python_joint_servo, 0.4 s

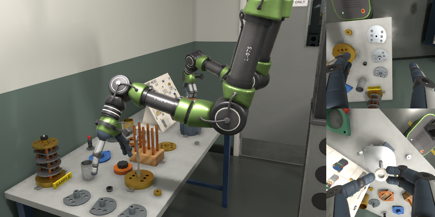R joints 23 8 98 -14 -70 -158, 529 -433 206, -1 1 -100, -72 70 1, 21, tips 0 -19 129, 12 19 131, -12 18 131. L joints 6 6 100 -38 -92 -112, 507 334 202, 0 0 -100, 17 99 0, 126, tips 0 75 145, 12 -74 147, -12 -74 147. Torso joints 816. Base. Camera -22 1030 646, 42 -86 -30, -90 -43 -3
right.servo_j([0.394, 0.143, 1.712, -0.247, -1.214, -2.750])
right.gripper.move(0.021)
right.move_thumb(0.000, -0.019, 0.129)
right.move_index(0.012, 0.019, 0.131)
right.move_middle(-0.012, 0.018, 0.131)
left.servo_j([0.106, 0.097, 1.750, -0.667, -1.606, -1.957])
left.gripper.move(0.126)
left.move_thumb(0.000, 0.075, 0.145)
left.move_index(0.012, -0.074, 0.147)
left.move_middle(-0.012, -0.074, 0.147)
torso.move(0.816)
base.move(0.000, 0.000, 0.000)

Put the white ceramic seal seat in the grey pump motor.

right.servo_j([0.391, 0.140, 1.672, -0.260, -1.177, -2.739])
right.gripper.move(0.006)
right.move_thumb(0.000, -0.016, 0.128)
right.move_index(0.012, 0.016, 0.129)
right.move_middle(-0.012, 0.015, 0.130)
